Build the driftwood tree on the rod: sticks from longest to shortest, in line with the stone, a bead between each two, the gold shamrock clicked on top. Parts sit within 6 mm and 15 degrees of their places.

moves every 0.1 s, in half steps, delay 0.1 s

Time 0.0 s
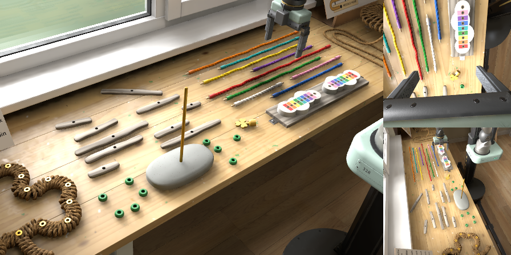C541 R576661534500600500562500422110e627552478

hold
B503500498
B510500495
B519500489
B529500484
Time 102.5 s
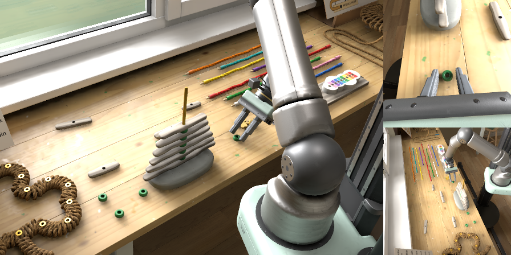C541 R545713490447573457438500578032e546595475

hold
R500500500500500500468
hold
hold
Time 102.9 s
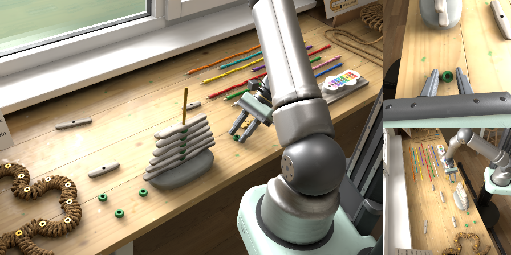C541 R544714489447573457438500578021e546596475

hold
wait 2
R509480506
R513460512
R507446504
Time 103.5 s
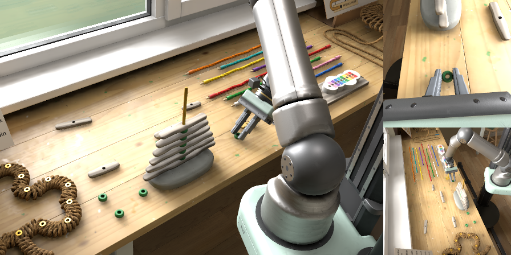C541 R545711490447573457438500578021e546595474

R491436494
R476426481500498500500
R466422472
R460418465
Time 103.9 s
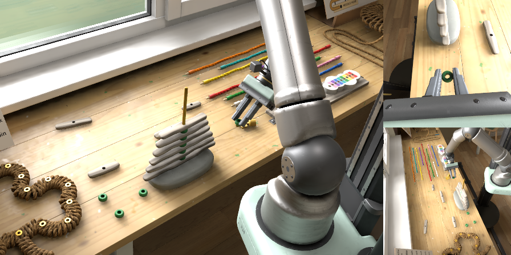C541 R543696488447573457437500578021e545584467

R454414461
R451414458
R450414456500498500500
R448416455
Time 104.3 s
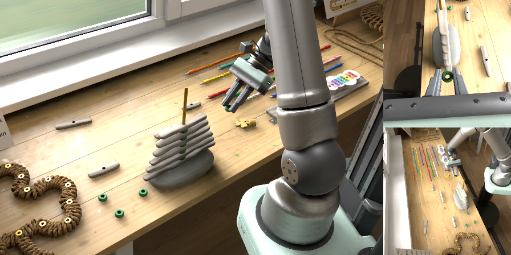C541 R532678479447573457437500578021e543569450

R446416455
R446418455498498501500
R446418455
R449422458
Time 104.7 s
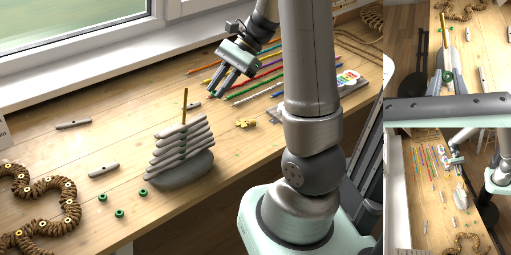C541 R519657468448573457436500577021e547554425

R453428459500498500500
R459440467
R467454475
R481474487
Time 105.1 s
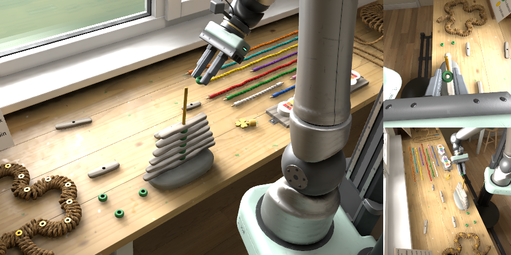C541 R511645461448574456435500576021e553550414

hold
R500500500
hold
R499500498
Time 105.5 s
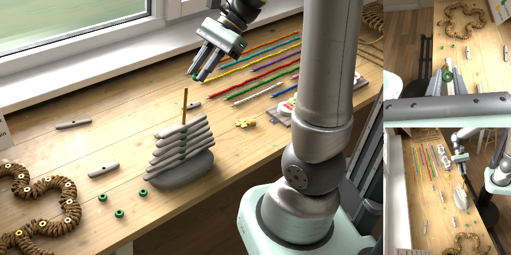C541 R509643460448573456435500576021e555550412

R487502488
R475502479
R473502476
R480504482
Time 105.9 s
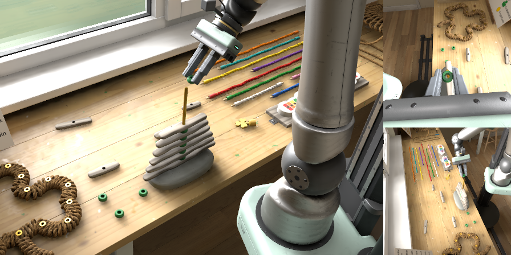C541 R505643457448573456435500576021e555549410

R488506489
R495508497
R500510500
R500516500
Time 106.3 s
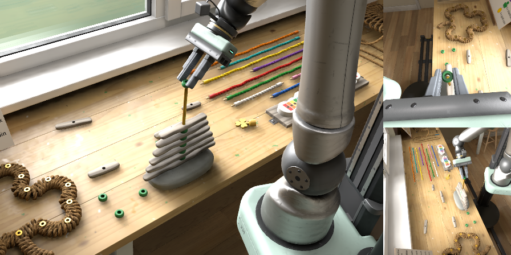C541 R503644455448573456435500576021e555549410

R500524500
R500536500
R500550500
R500564500
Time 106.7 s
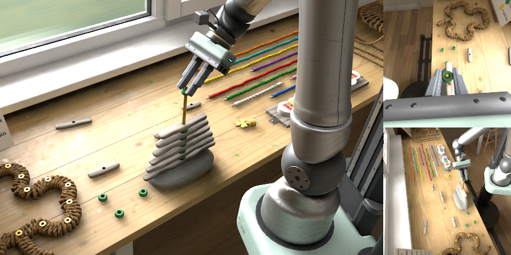C541 R503651455448573456435500576021e552550412

R500576500
R500580500
R502568501
R502548501
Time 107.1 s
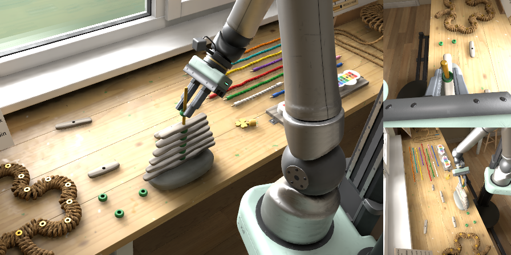C541 R503667455448573456435500576021e543554422

R500528500
R500514500500500500511
hold
hold
